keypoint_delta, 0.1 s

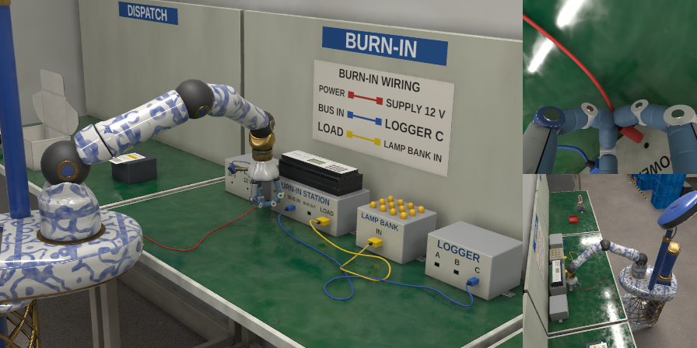R 8 737 2001, 3 100 3, 64 -4 76, 0, tips 0 -3 133, 9 7 134, -8 3 132. Base. Camera 1572, 0 30 95, 100 0 0

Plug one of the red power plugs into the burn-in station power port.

R503500501500500497505500504t500503498i494495496m504499498
